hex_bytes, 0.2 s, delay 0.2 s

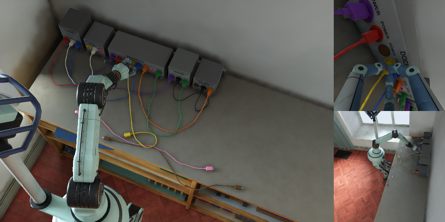R -192 1637 1066, 40 51 76, 82 -57 -5, 6, tips 0 -15 145, 2 1 140, -13 8 145. Base. Camera 2512, 0 90 43, 100 0 0

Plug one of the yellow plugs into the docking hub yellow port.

800800800800800800E2B80D7FA80679C7D87A381683E81E800800800
